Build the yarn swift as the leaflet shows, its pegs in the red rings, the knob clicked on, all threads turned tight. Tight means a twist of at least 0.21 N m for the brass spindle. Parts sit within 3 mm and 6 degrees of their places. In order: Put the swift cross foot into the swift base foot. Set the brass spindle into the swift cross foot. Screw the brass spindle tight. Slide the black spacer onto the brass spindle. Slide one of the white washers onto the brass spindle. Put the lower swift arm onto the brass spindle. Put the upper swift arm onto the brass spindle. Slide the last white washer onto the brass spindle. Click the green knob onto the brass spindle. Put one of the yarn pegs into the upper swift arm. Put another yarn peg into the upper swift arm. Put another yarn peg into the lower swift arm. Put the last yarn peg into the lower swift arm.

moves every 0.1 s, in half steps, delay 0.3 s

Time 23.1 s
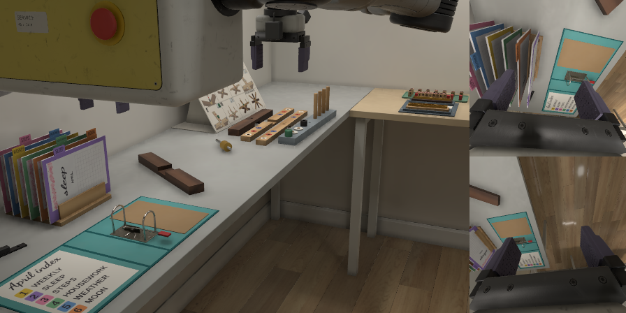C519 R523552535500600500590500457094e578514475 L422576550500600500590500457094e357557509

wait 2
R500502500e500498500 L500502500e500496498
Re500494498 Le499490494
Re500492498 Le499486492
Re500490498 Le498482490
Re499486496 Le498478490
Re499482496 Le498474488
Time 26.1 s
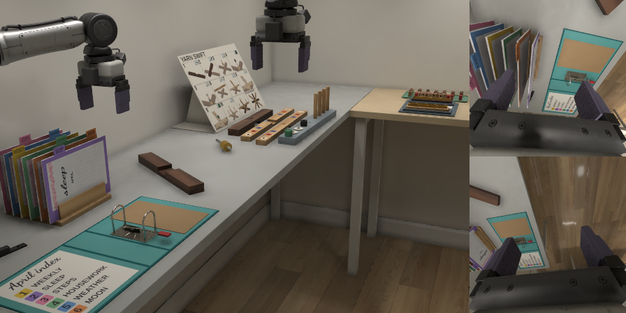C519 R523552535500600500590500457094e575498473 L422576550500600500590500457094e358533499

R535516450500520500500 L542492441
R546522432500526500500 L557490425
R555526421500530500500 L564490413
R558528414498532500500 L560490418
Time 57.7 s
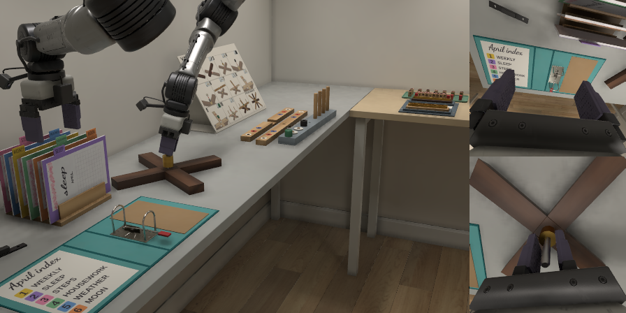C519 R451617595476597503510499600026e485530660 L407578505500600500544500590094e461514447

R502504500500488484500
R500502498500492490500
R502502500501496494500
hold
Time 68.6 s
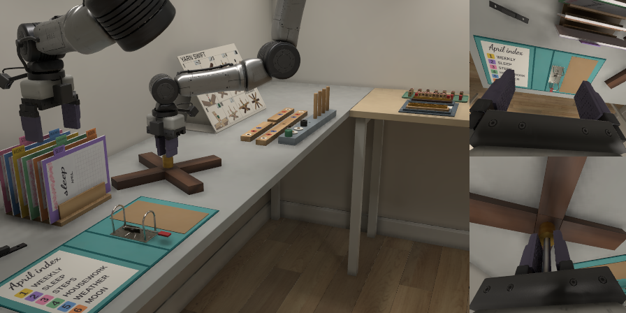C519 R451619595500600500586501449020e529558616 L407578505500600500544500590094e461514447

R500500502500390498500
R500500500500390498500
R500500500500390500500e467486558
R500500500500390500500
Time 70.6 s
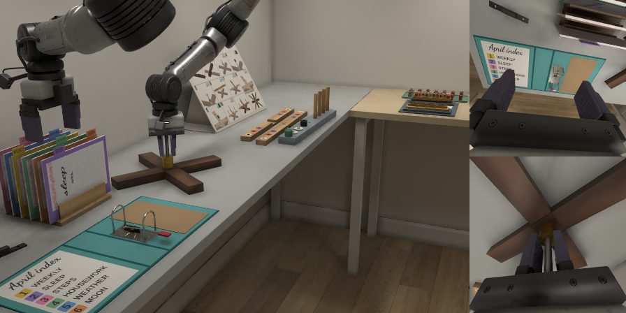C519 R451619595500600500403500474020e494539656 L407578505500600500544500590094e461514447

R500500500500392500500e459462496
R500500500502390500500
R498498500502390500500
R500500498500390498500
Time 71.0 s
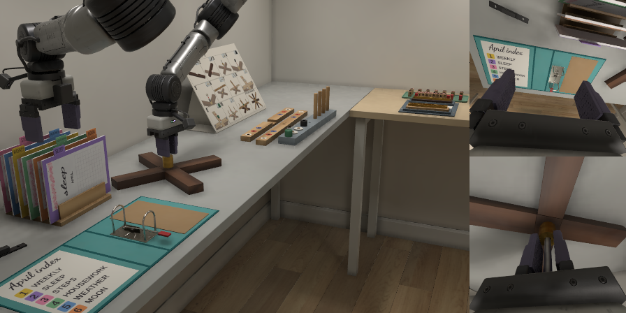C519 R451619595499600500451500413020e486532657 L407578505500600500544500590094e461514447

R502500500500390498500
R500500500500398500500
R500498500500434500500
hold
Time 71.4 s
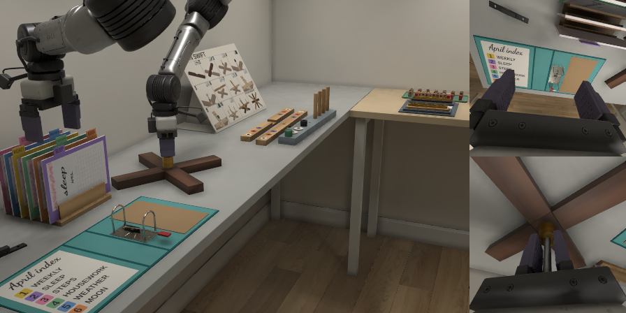C519 R451619595500600500528500404020e478525655 L407578505500600500544500590094e461514447

hold
hold
R500502502500500500479
hold
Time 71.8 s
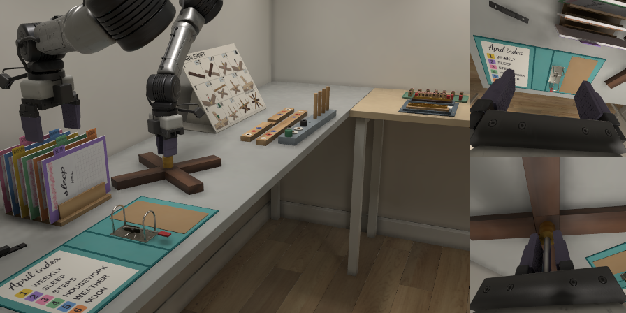C519 R451619595500600500563500422020e475520654 L407578505500600500544500590094e461514447

R500500500
hold
hold
hold
R500500498500524500500
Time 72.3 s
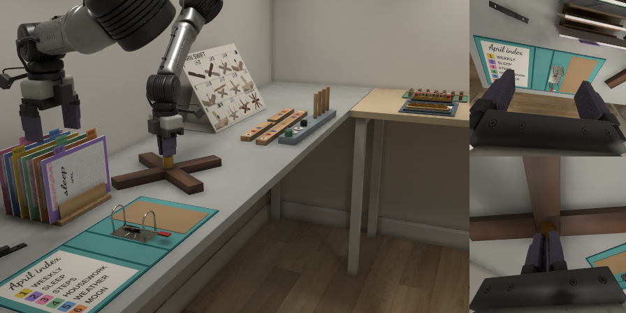C519 R451619595500600500563500422010e475521654 L407578506500600500544500590094e461514447

R500502498500566500500
R500502498500598500500
R500502498500610500500
R500502498500612500500
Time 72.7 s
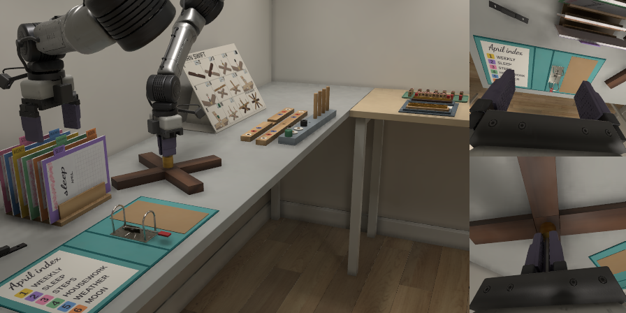C519 R451619595500600500553500415010e475521654 L407578506500600500544500590094e461514447

R500502498500612500500e531532505
R500502500500612500500
R500502500500612500500
R500502500500612500500
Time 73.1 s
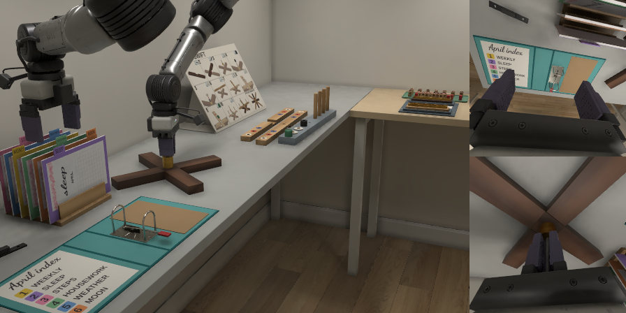C519 R451619595500600500478500402010e482528656 L407578506500600500544500590094e461514447

R500502500500612500500
R500502500500612500500
R500502500500610500500e535530490
R500502500500610500500
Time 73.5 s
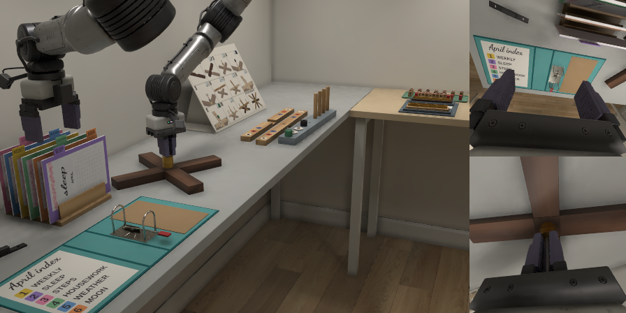C519 R451619595500600500415500448010e489535657 L407578505500600500544500590094e461514447

R500502500500610502500
R502502500500612502500
R502502498500610500500
R502502498500610500500e537528476
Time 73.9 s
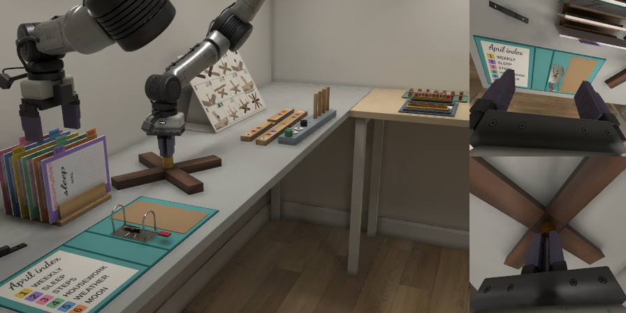C519 R451619595500600500403500525010e497541655 L407578505500600500544500590094e461514447

R502502498500610502500
R502502498500610502500
R502502498500610502500
R502502498500610502500
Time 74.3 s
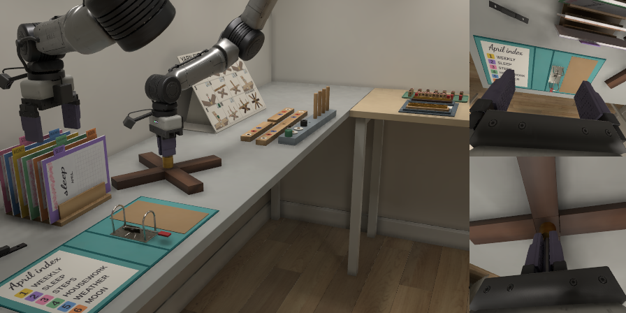C519 R451619595500600500450500587010e505548651 L406578506500600500544500590094e461514447

R502502498500610502500e537520462
R502502498500610502500
R502502498500610502500
R502502498500610502500
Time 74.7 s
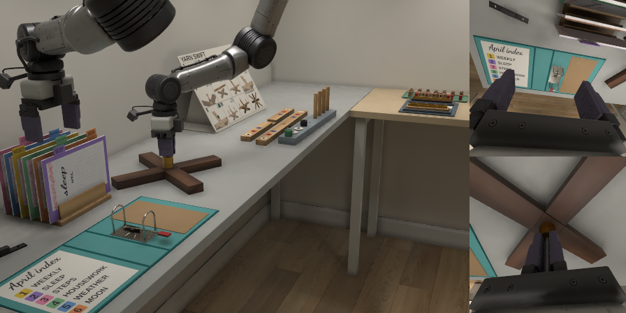C519 R451619595500600500527500596010e514553644 L406578506500600500544500590094e461514447

R502502498500610502500e530514449
R501502496500610500500
R501502496500610500500
R499502496500612502500e525506439
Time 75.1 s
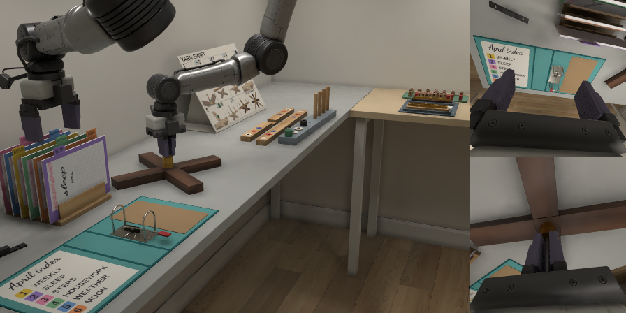C519 R451619595500600500588500548010e521557634 L406578505500600500544500590094e461514447

R499502496500610500500
R499502496500586500510
R500502498500544502500
hold
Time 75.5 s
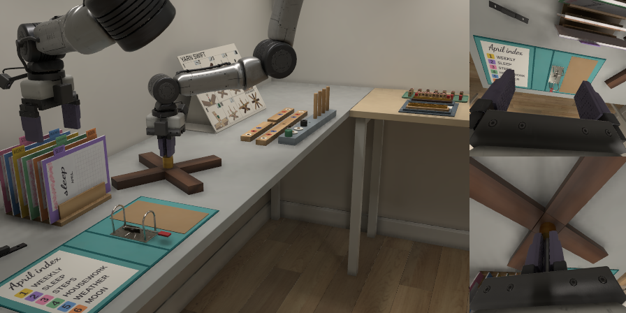C519 R451619596500600500595500470010e527558623 L407578506500600500544500590094e461514447

R500502498500500500500
hold
hold
R500498498500476500500
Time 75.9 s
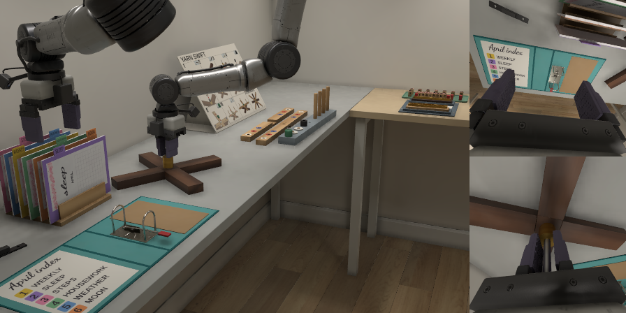C519 R451620595500600501583501444020e529559616 L407578505500600500544500590094e461514447

R500498498500434500500e488502542
R498498500500402500500
R499498504500390500500
R500498500500390500500
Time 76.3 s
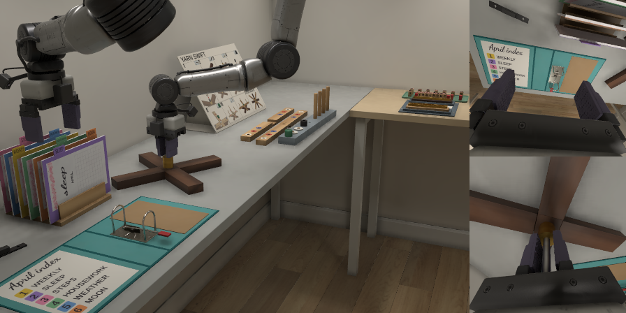C519 R451619595500600500589500454020e528559617 L407578505500600500544500590094e461514447

R500500500500390500500e471490561
R500500500500390498500
R500500502500390498500
R500500500500390498500
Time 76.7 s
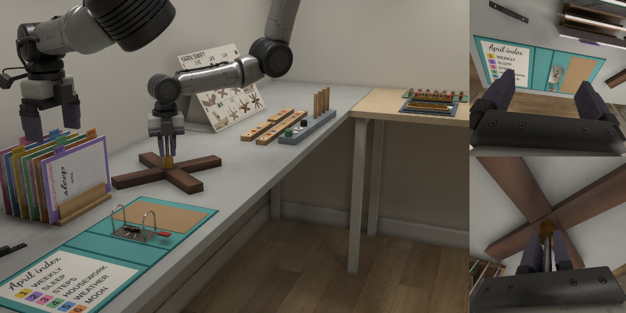C519 R451619595499600501595500530020e524558628 L407578505500600500544500590094e461514447

R500500500500390500500e461478549
R498500500500390500500
R500500500500390498500
R500500500500392498500
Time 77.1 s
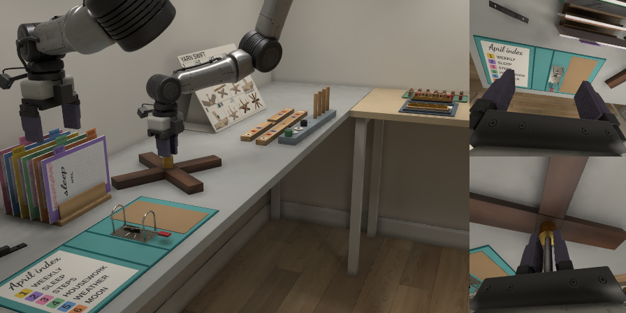C519 R451619595500600501545499589020e517555639 L407578505500600500544500590094e461514447

R500500500500392500500
R500500500500390500500
R500500500500388498500e456470527
R500498500500390498500
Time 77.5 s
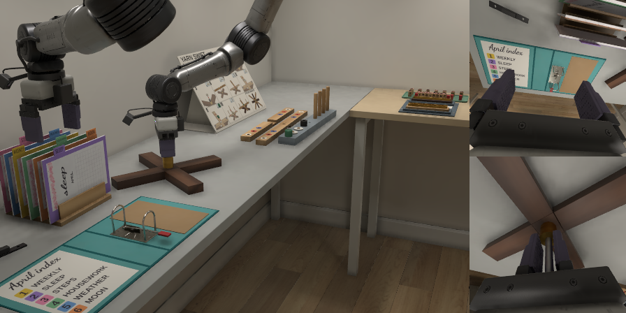C519 R451619595499600501468499595020e509550648 L407578505500600500544500590094e461514447

R498498500500390500500
R500500498500390500500
R500500500500390500500
R500500500500390498500e457464511
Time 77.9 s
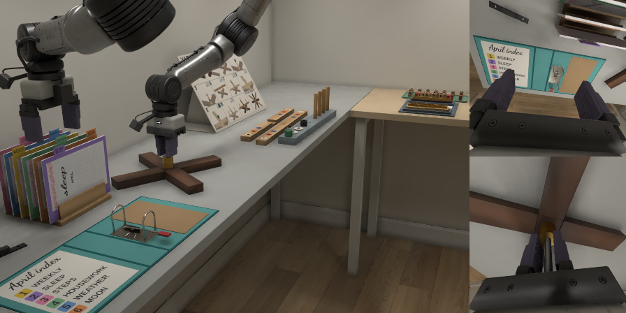C519 R451619595499600500410499543020e501544653 L406578506500600500544500590094e461514447

R500500500500390498500
R498498500500390500500
R500500500500392500500
R500500500500390500500
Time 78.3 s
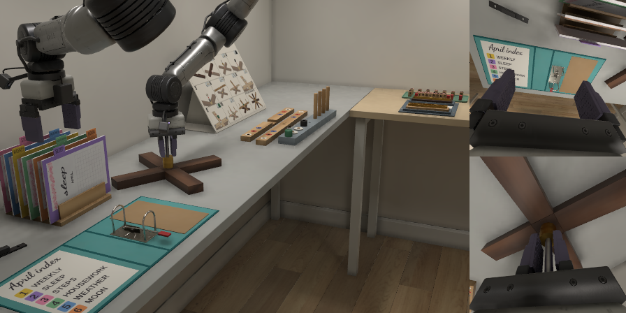C519 R451619595500600500406500465020e493538656 L407578506500600500544500590094e461514447

R500500500500390500500
R500498500502390500500
R500498500502390500500e462462490
R500500498500390498500
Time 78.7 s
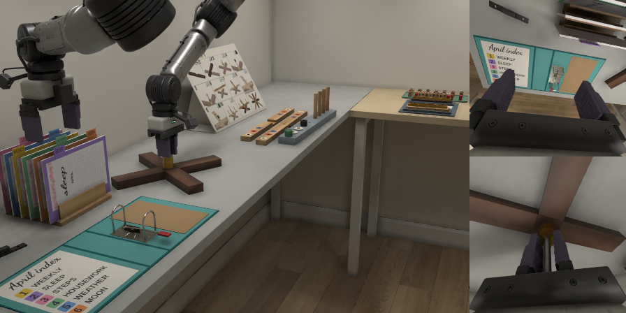C519 R451619595499600500459500409020e485531656 L407578505500600500544500590094e461514447

R500500500500390498500
R500500500500414500500
R500500500500456500500
hold
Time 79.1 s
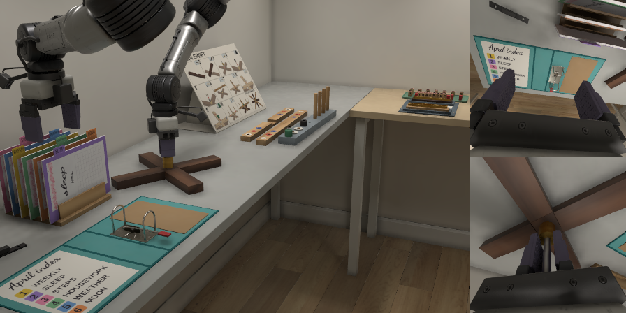C519 R451619595500600500537500407020e478524655 L406578505500600500544500590094e461514447

hold
hold
R500500500500500500480
hold
hold
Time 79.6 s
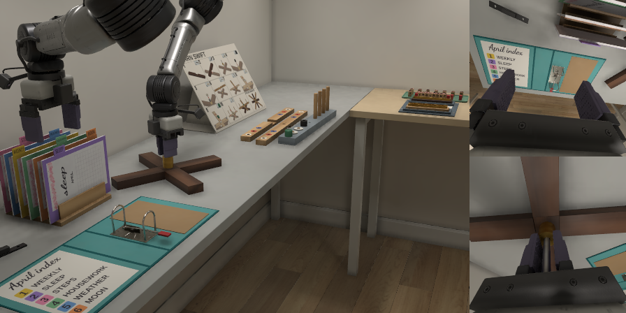C519 R451619595500600500562500422020e475521653 L407578505500600500544500590094e461514447

hold
hold
hold
R500500500500524500500
R500502500500566500500
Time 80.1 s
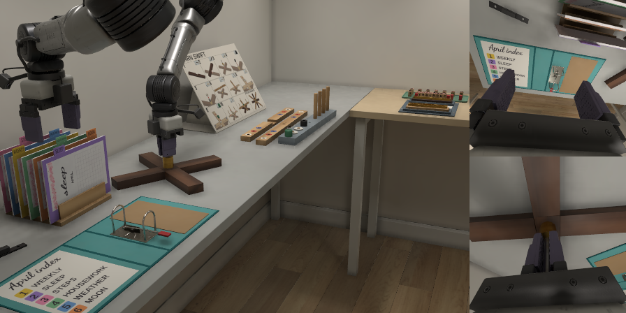C519 R451619595500600500562500422010e475521653 L406578506500600500544500590094e461514447

R500502500500598500500
R502502500500610502500
R502502500500612502500e530532508
R502502498500612500500
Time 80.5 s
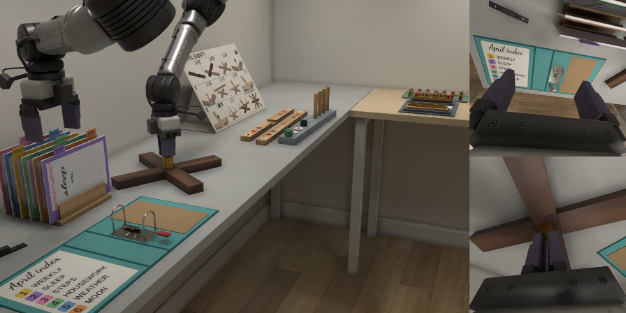C519 R451619595500600500536500407010e476523654 L407578505500600500544500590094e461514447

R500502498500612500500
R502502498500612502500
R502502498500612502500
R500502498500610500500
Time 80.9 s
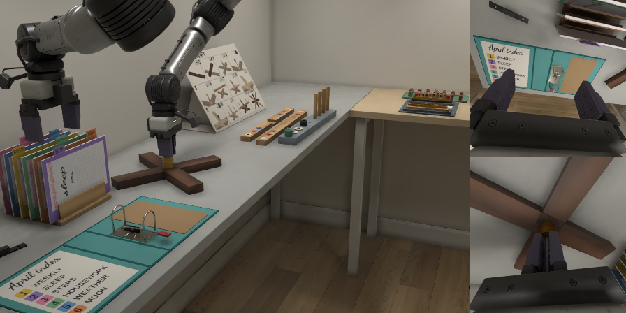C519 R451619595500600500458500409010e483529656 L406578506500600500544500590094e461514447

R500502498500610500500
R500502498500612502500e535530490
R500502498500612502500
R500502498500610500500
